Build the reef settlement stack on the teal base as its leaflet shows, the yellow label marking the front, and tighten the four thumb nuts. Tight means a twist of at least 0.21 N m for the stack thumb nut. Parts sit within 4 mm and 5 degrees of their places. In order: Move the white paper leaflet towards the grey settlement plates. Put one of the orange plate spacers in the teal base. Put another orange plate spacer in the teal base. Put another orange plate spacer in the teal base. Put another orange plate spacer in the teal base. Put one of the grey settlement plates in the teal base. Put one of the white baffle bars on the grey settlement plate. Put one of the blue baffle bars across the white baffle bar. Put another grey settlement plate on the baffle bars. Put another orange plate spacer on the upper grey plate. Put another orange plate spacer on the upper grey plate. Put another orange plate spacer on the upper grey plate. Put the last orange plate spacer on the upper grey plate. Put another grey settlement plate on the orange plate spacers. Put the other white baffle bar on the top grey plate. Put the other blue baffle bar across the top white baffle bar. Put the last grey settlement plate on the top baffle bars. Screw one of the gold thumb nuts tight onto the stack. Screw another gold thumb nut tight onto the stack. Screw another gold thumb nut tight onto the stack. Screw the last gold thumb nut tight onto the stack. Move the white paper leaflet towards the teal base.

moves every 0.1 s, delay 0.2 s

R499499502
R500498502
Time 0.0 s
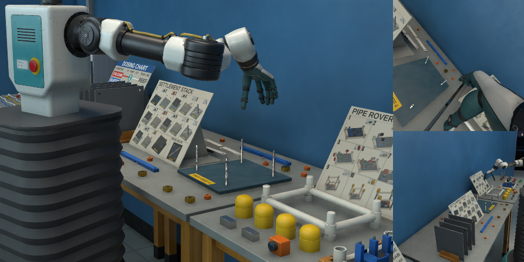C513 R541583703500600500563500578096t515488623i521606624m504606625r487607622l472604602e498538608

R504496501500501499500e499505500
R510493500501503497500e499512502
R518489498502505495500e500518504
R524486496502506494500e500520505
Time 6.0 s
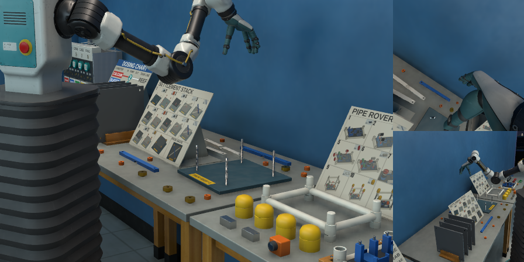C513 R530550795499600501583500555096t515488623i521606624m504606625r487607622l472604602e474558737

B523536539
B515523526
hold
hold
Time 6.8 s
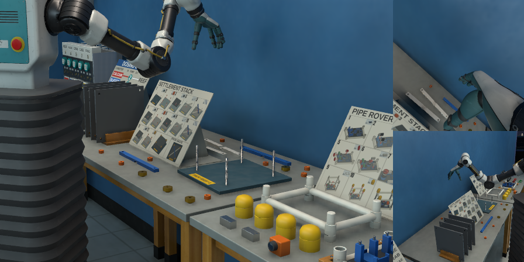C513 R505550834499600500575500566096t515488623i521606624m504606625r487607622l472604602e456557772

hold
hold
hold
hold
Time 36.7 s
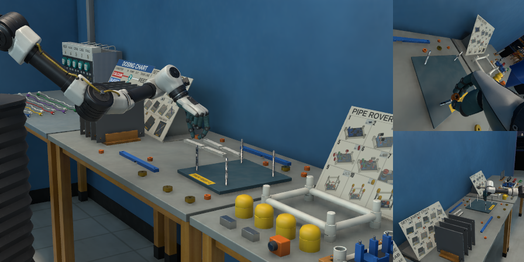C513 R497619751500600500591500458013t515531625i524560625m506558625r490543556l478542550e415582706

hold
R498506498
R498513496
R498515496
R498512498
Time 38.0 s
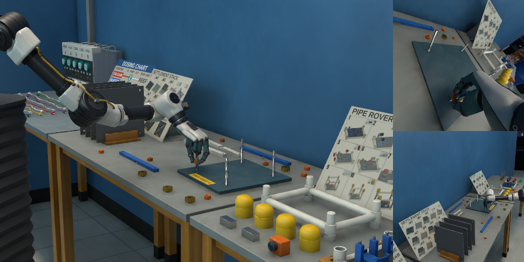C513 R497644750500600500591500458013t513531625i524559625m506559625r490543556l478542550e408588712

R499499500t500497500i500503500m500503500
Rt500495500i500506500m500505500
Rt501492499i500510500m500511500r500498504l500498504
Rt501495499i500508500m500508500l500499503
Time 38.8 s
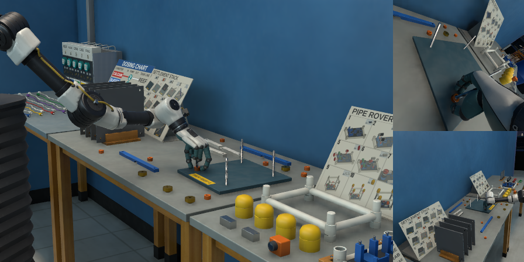C513 R497647750500600500591500458032t514523624i524570625m506569625r490541562l479539556e408589713

R499451500r500500502
R499440500t500498500i500503500m500503500r500500502
R496444505500494501500l500500502
R493457511499487502500r500499501
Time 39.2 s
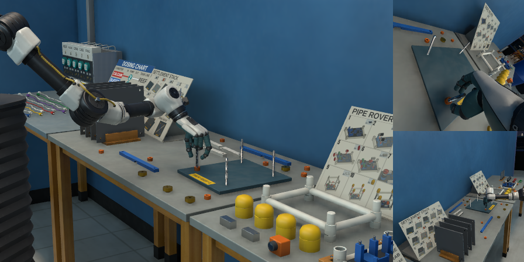C513 R497633750500600500591500458032t515523625i524570625m506570625r490541565l478539558e410587708

R490475517498480502500l501500501
R489488520498477502500
R487497522498476502500
R486500522499476502500
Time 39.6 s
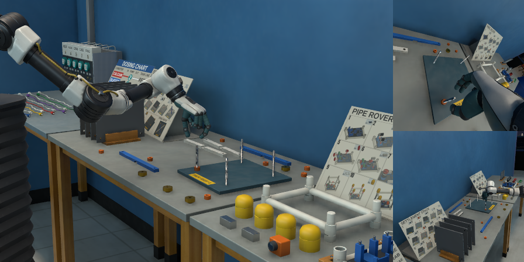C513 R493619756498600498598501481036t514521625i524573625m506572625r490540566l479539559e415582702

R485503522499475503500
R484505522500475503500
R483506521500476503500
R482507521500476502500
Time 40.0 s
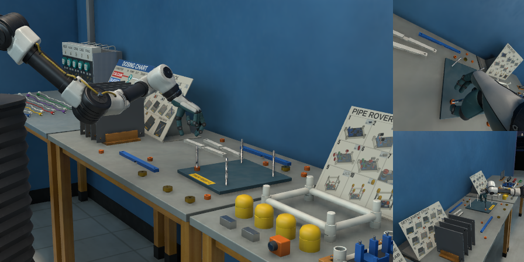C513 R489620764496600495599504512036t514521625i524573625m506572625r490540566l479539559e414583702

R482509521500476502500
R481509521501475502500
R480509520501475502500
R479509519501476501500
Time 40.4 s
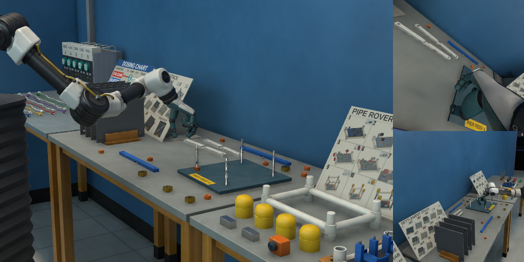C513 R481624773495600493587508549036t514521625i524573625m506572625r490540566l479539559e412585702

R478509519501476501500
R478509518502476501500
R477510518502476501500
R476511516502476500500
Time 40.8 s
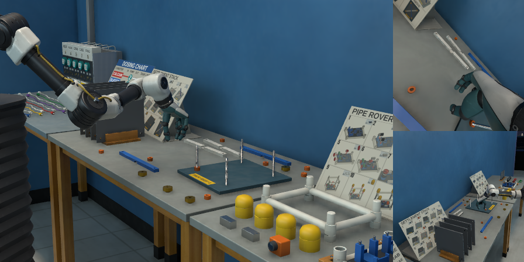C513 R472629781496600493565508575036t514521625i524573625m506572625r490540566l479539559e410587703

R475511516503475500500
R475511516503476500500
R475512516503476500500
R475511515503476500500
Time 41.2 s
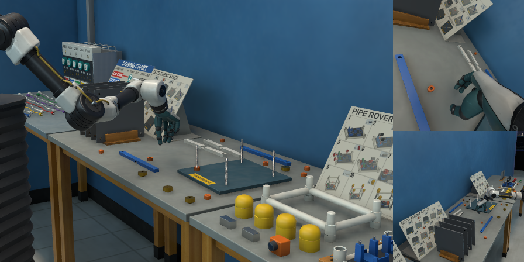C513 R463634788498600495536505593036t514521625i524573625m506572625r490540566l479539559e407590705

R475511513503477499500
R478509511504480499500
R485505507503488500500
R494500502501495500500
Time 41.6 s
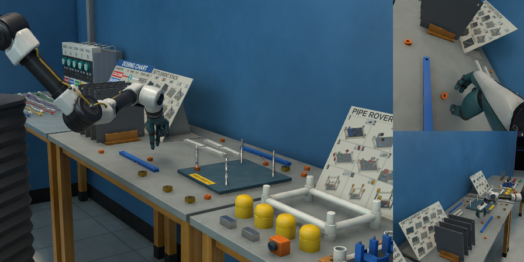C513 R453639794500600499505501600036t514521625i524573625m506572625r490540566l479539559e405592708

R498498500
hold
hold
R499510500
R499522500
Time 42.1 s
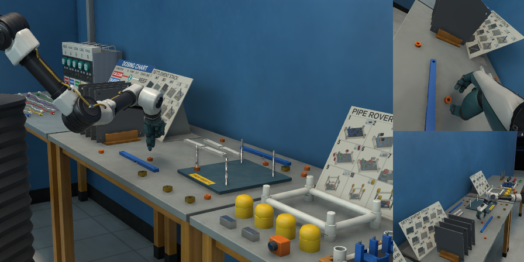C513 R452640795500600500500500600036t514521625i524573625m506572625r490540566l479539559e404592708

R498527501
R499524501
R499514500
hold
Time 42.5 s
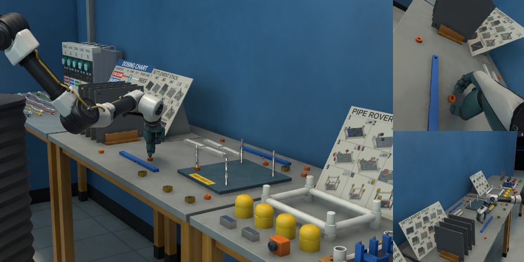C513 R452648795500600500500500600036t514521625i524573625m506572625r490540566l479539559e402594712

R499499499
hold
hold
Rt500506500i500495500m500496500
hold
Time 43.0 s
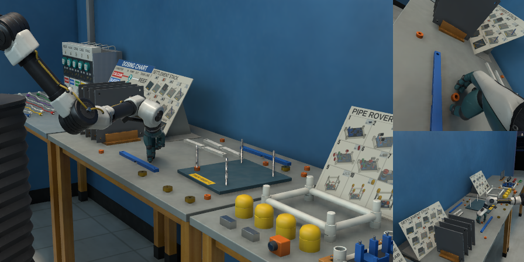C513 R452651795500600500500500600036t515521625i524573625m506572625r490540566l479539559e401594712

Ri500495500m500496500
Rt500506499i500495500m500496500
Rt500506499i500495500m500496500
Rt500505500i500495500m500496500
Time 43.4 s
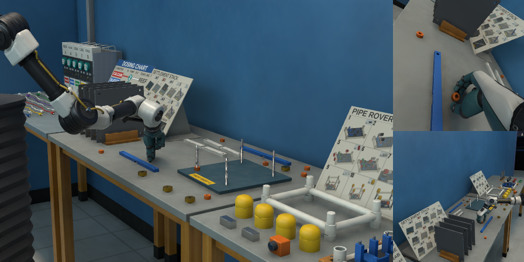C513 R452651795500600500500500600028t515525625i524567625m506568625r490540566l479539559e401594712

Rt500504500i500495500m500496500
Rt500503500i500495500m500496500
Rt500502500i499499500m500496500
Rt501500500m500495500
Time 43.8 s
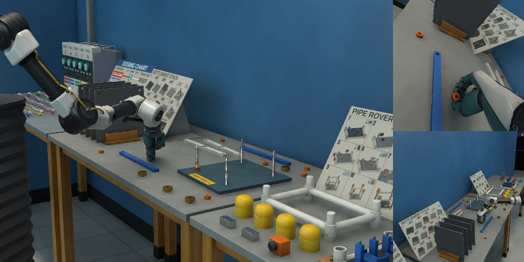C513 R452651795500600500500500600017t515530625i524562626m506562625r490540566l479539559e401594712

Rm500495500
Rt501502500i500498500m501500500
Rt501507498i500496499m500500499r500500499
Rt501512497i499494498m500498498r500500497l500500497
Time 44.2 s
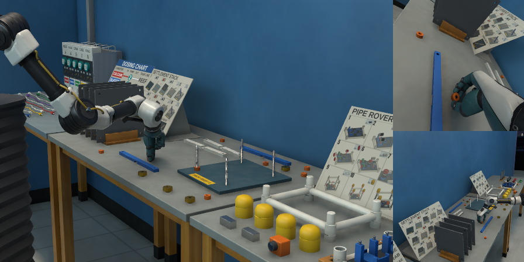C513 R452651795500600500500500600016t515530625i523562626m506559626r490540566l479539559e401594712

Rt501513496i499493498m499495498
Rr500500497
R498490500t501511497r500500497l501500498
R498475499500499500500l501501498
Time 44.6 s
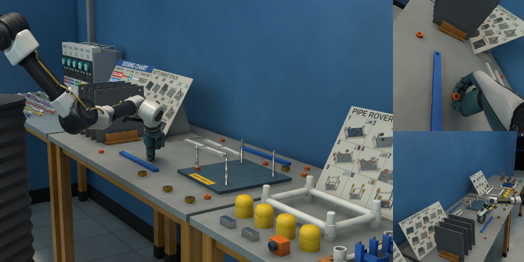C513 R452651795500600500500500600013t515532624i524562626m506559625r490540563l479540557e401594712

R497464497500494500500i499492497r500500497l501501498
R494465493499485500500r500500497l500500498
R491470489498479500500
R490473488499476500500r500501497l500500498
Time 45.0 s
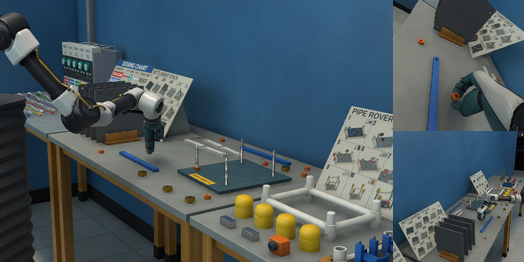C513 R451640793500600499491501600013t514532624i524561625m506559625r490540560l479540554e405591708

R490474487499475501500
R490475487500475501500
R490475486500475501500i498493498r499501499l500501499
R489475484500475500500
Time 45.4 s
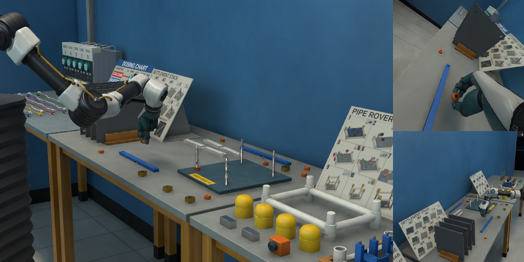C513 R447631788501600498458502591013t514532624i524561625m506559625r490541557l479540552e412585705

R490474484500475500500
R490475483500476501500t502511497r500502499l500501499
R490476484501477502500
R491479485501479501500
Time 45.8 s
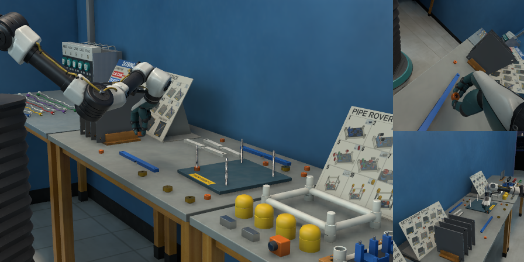C513 R444621782501600499430502571013t514532624i524561626m506559625r490542556l478542551e417580703

R494484489501485501500
R496491495500492501500
hold
hold
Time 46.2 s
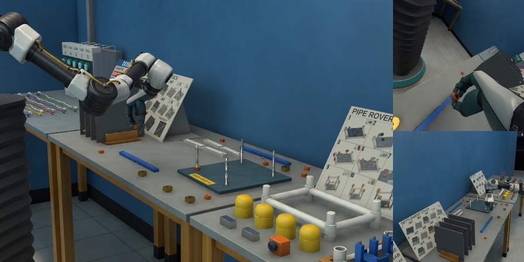C513 R441615777500600500416500554013t514532624i524561626m506559625r490543556l478542551e419576702

hold
hold
B501495497
B502488492
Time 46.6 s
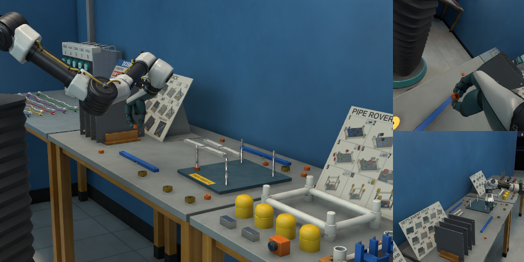C513 R441615777500600500416500554013t514532624i524561626m506559625r490543556l478542551e419576702

B504479487
B506470482
B507462477
B508456473
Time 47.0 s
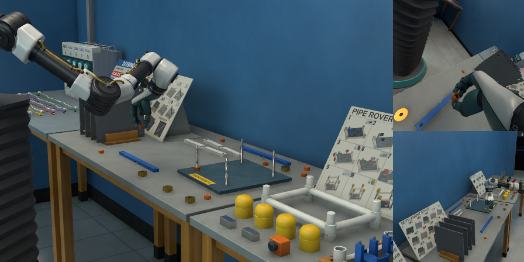C513 R448615772500600500417500556013t514532624i524561626m506559625r490543556l478542551e423576699

B509451470
B509447467
B509445466
B509445466
